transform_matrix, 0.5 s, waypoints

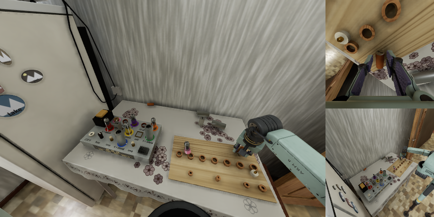R 666 -249 48, 24 -14 -96, 51 86 0, 35. Base. Head 20 38. Camera 237 30 568, 74 27 -62, 34 -94 0
matrix: -0.829 0.507 0.237 0.666 0.488 0.862 -0.137 -0.249 -0.274 0.002 -0.962 0.048; gripper: 0.035
base: 0.000 0.000 0.000
head: 0.350 0.663

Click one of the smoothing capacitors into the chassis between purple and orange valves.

matrix: -0.829 0.507 0.238 0.666 0.488 0.862 -0.137 -0.248 -0.274 0.002 -0.962 0.035
